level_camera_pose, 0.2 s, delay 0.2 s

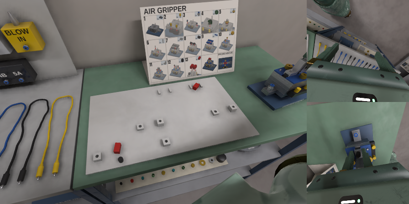R 566 323 470, -2 100 1, 36 2 -93, 24. L -447 194 -116, 0 100 0, -88 0 -48, 110. Base. Head -29 49. Camera 1317, 0 75 66, 100 0 0
R641581367498600501536502407024 L388548221500600500412500452110 B500500500 E500500

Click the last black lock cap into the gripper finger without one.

R641578367498600501536502407024 L388549221
